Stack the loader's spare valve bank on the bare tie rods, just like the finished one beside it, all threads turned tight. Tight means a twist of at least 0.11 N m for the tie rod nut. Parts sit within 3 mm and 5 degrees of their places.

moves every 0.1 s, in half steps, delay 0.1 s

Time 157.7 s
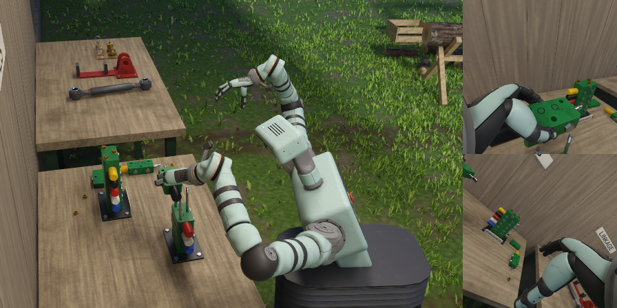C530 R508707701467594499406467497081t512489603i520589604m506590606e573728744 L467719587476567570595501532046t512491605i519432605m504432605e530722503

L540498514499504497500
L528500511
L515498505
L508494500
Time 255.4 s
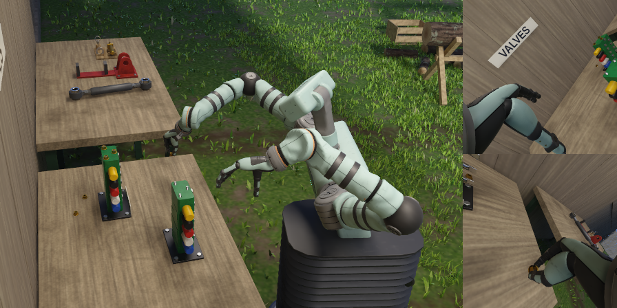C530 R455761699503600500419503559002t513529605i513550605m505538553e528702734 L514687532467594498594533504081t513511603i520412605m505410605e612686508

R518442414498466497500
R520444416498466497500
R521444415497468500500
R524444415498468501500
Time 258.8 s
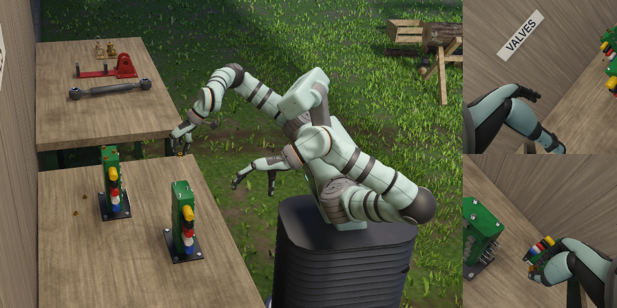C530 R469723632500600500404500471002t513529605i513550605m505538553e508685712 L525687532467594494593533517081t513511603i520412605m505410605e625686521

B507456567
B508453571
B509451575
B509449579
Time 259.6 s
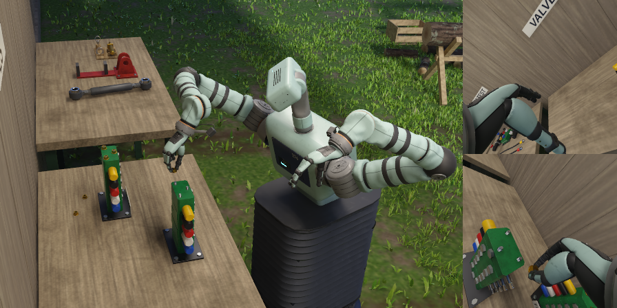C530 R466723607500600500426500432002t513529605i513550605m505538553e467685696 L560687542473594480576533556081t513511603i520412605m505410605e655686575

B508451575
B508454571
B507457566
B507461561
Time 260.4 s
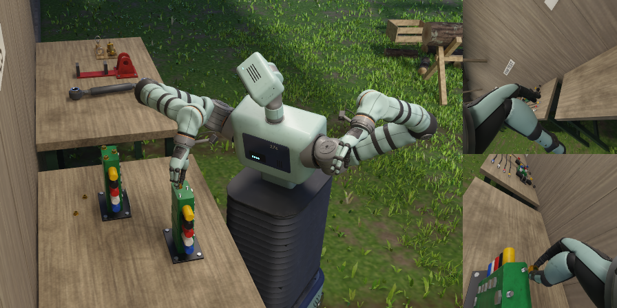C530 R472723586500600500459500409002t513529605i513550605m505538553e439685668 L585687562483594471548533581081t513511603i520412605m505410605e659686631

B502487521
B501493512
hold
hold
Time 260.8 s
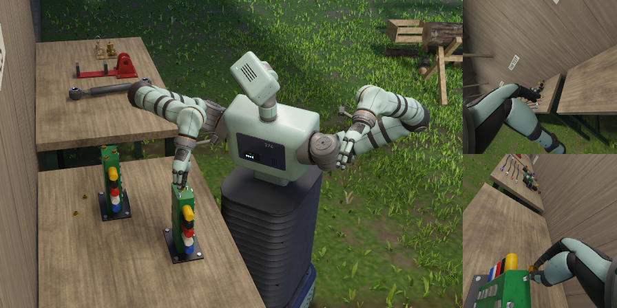C530 R474723583500600500465500406002t513529605i513550605m505538553e435685663 L588687567485594470543533584081t513511603i520412605m505410605e658686640

hold
hold
hold
hold
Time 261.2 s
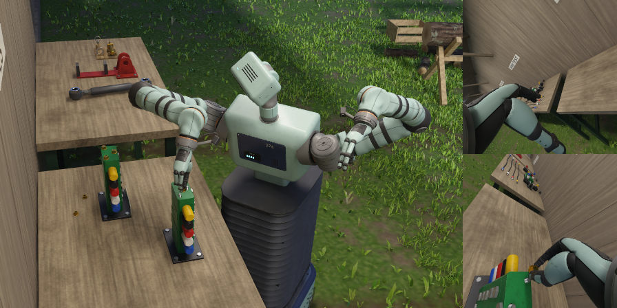C530 R475723583500600500465500406002t513529605i513550605m505538553e435685663 L589687567485594470543533584081t513511603i520412605m505410605e658686640

hold
hold
R498498504
R498502505
R497506507499500502500
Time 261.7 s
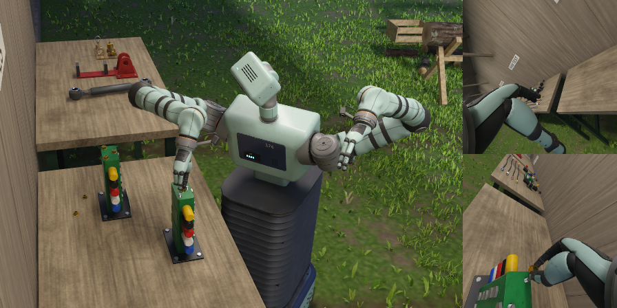C530 R475723583500600500465500406002t513529605i513550605m505538553e435685663 L588687567485594470543533584081t513511603i520412605m505410605e658686640

R494506508
R494504508501500503500
R494506508
R494506508
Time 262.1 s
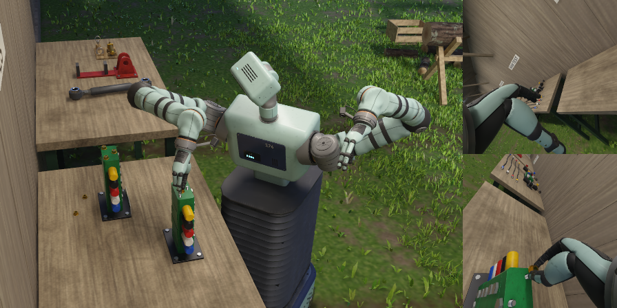C530 R474725584499600500465500406002t513529605i513550605m505538553e434686663 L588687567485594470543533584081t513511603i520412605m505410605e658686640

R494506508
R497506507
R498508504
R499508502499500502500
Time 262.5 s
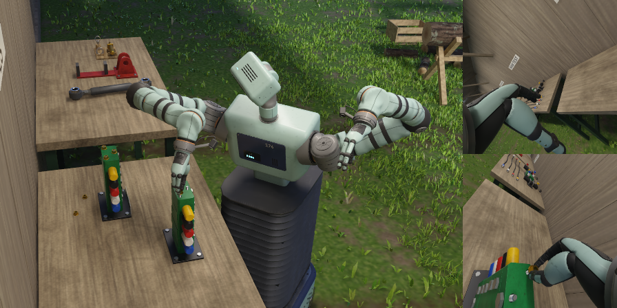C530 R473727585498600501465500406002t513529605i513550605m505538553e433687664 L588687567485594470543533584081t513511603i520412605m505410605e658686640

R501504503
R500500504
hold
hold
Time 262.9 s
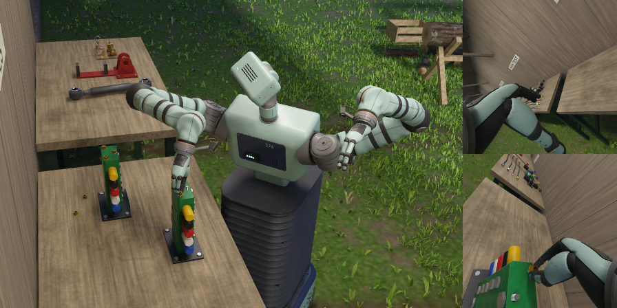C530 R473728585497600500465499406002t513529605i513550605m505538553e433687664 L588687567485594470543533584081t513511603i520412605m505410605e658686640

Rt501509497i501492497m500500501
Rt500498500i500502500m500500502
Rt500495500i501505500
R499498502t496496500i503504500m500500502
Rt492499500i507500500m500500502
Rt490503500i509497500
Rt491505500i508495500m500500502
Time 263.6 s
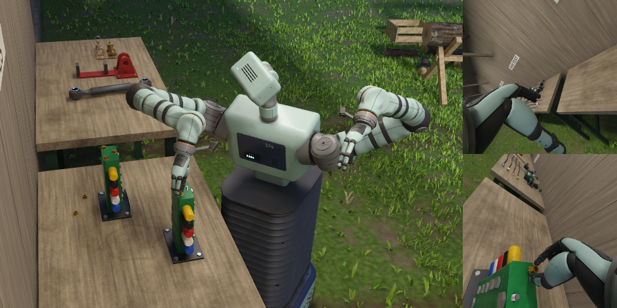C530 R473729585497600500465499406008t509525605i516554605m505538556e433687664 L588687567485594470543533584081t513511603i520412605m505410605e658686640

Rt498507500i503494500
Rt505510499i497490498
Rt510512498i494488496m500500501
Rt511508499i495491497
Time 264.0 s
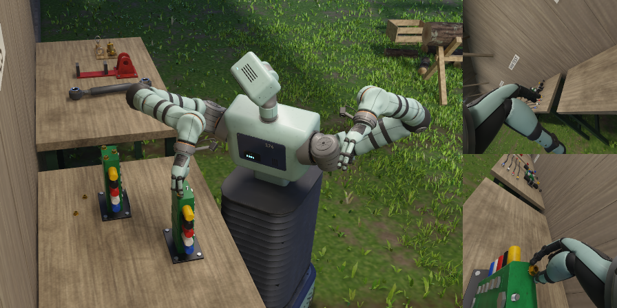C530 R473728585497600500465499406000t503532605i522547605m505538558e433687664 L588687567485594470543533584081t513511603i520412605m505410605e658686640

hold
Rt510508498i497492497
hold
Rt509510497i497491496
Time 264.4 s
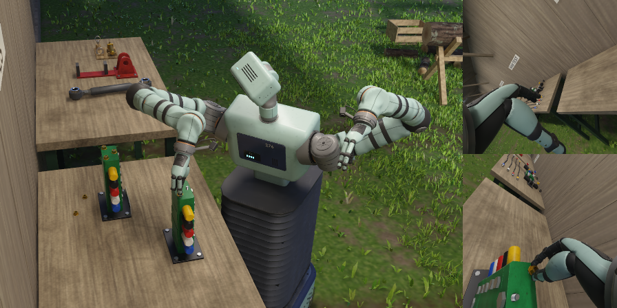C530 R473728585497600500465499406000t507531605i519548606m505538558e433687664 L588687567485594470543533584081t513511603i520412605m505410605e658686640

Rt509511496
Ri498490496
Rm500500501
Rt507513496
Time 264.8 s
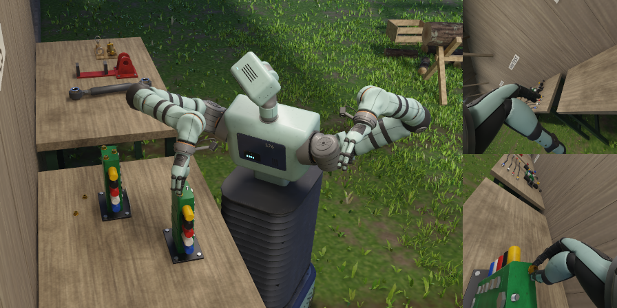C530 R473728585497600500465499406001t510530605i516549606m505538558e433687664 L588687567485594470543533584081t513511603i520412605m505410605e658686640

Rt504500500i498501500
Rt503497500i497504500
Rt503496499i498505499
Rt500497499i501503499
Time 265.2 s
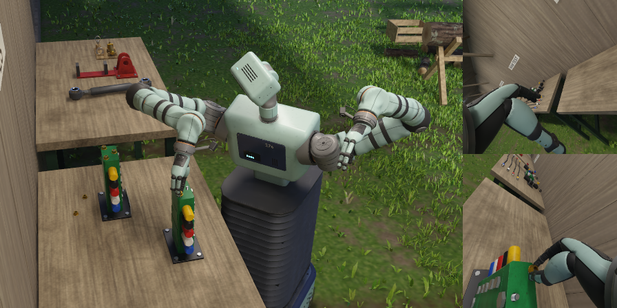C530 R473728585497600500465499406004t512528605i514551606m505538559e433687664 L588687567485594470543533584081t513511603i520412605m505410605e658686640

Rt494499500i505501500
Rt490502500i509498500
Rt489505500i509496500
Rt494506500i505494500
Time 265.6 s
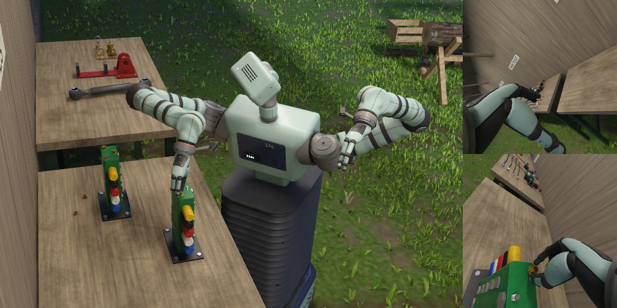C530 R473729585497600500465499406007t508526605i518553605m505538559e433687664 L588687567485594470543533584081t513511603i520412605m505410605e658686640

Rt502509499i500492499
Rt508512498i495489497
Rt510512498i495488496
Rt511507499i496492497
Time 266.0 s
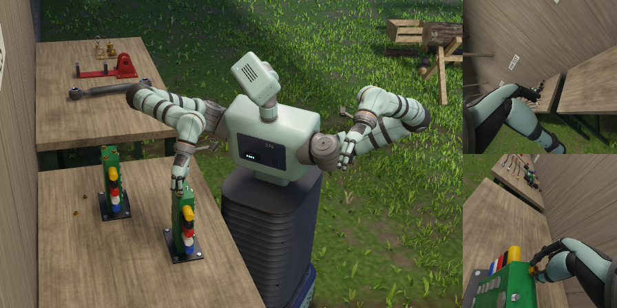C530 R473728585497600500465499406000t504533605i522546605m505538559e433687664 L588687567485594470543533584081t513511603i520412605m505410605e658686640

Ri497492497
Rt510508498
Rt509509497i496491496
Rt509510496
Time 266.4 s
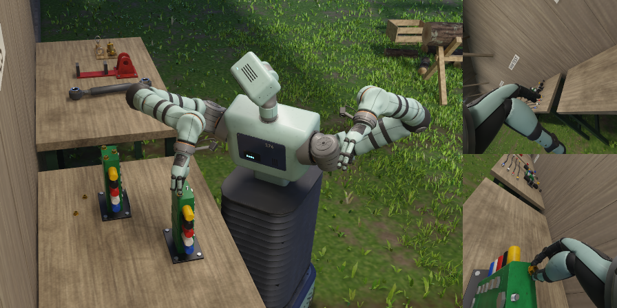C530 R472728585497600500465499406000t507531605i520547605m505538559e433687664 L588687567485594470543533584081t513511603i520412605m505410605e658686640

Rt509511496
Ri498489496
hold
hold
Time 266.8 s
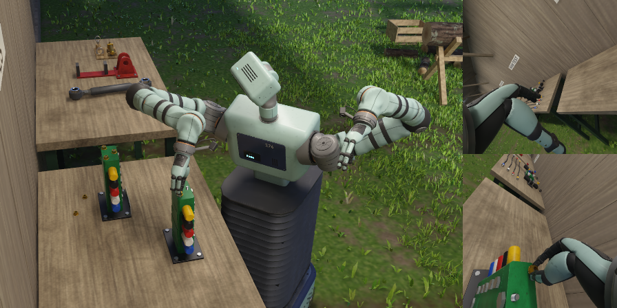C530 R472728585497600500465499406002t511529605i515549606m505538559e433687664 L588687567485594470543533584081t513511603i520412605m505410605e658686640

Rt502499500i500502500
Rt501496500i499505500
Rt500496499i500504499
Rt497497499i504503499
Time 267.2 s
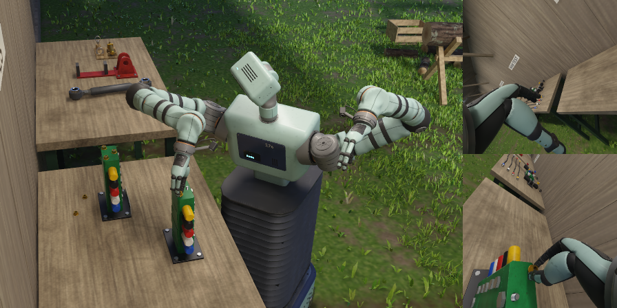C530 R472728585497600500465499406005t513528605i513552606m505538559e433687664 L588687567485594470543533584081t513511603i520412605m505410605e658686640

Rt492500500i508499500
Rt489504500i510497500
Rt492506500i507495500
Rt499508499i502493499
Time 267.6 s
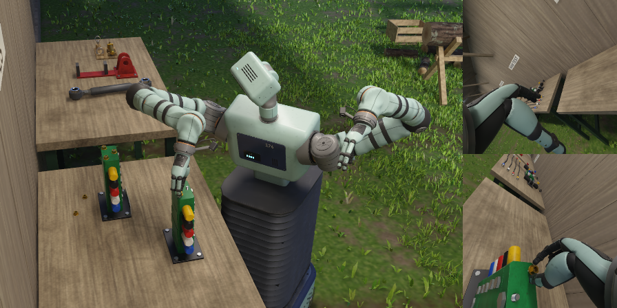C530 R473728585497600500465499406007t506526605i520553605m505538559e433687664 L588687567485594470543533584081t513511603i520412605m505410605e658686640

Rt506511499i497490498
Rt510512498i495488497
Rt510508499i495492498
Rt510507499
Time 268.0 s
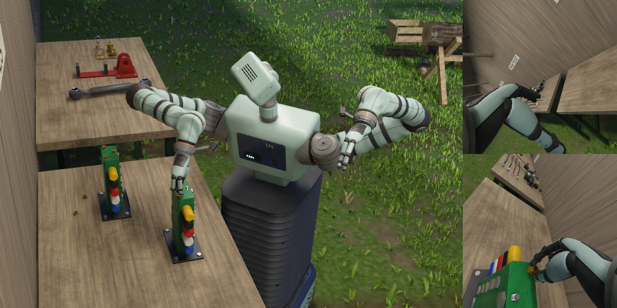C530 R473728585497600500465499406000t504533605i522546605m505538559e433687664 L588687567485594470543533584081t513511603i520412605m505410605e658686640

Rt510508498
Ri497491496
Rt509510497
Rt509511496
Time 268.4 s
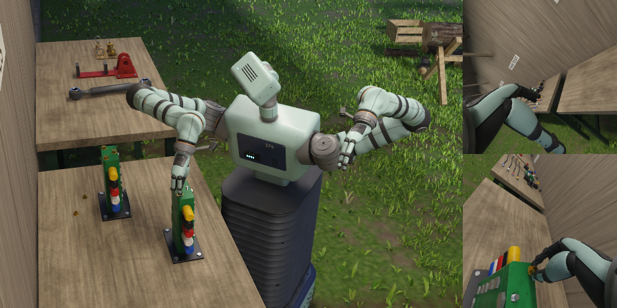C530 R473728585497600500465499406000t508530606i518548606m505538559e433687664 L588687567485594470543533584081t513511603i520412605m505410605e658686640

Rt508512495i498490495
hold
Rt507513496i499489496
Rt502500500i498501500
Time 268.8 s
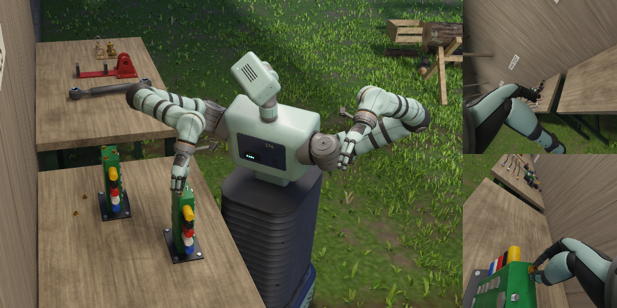C530 R472728585497600500465499406002t511529605i515549605m505538559e433687664 L588687567485594470543533584081t513511603i520412605m505410605e658686640

Rt502497500i499504500
Rt501496500i499505500
Rt498497500i502503500
Rt493499500i506501500
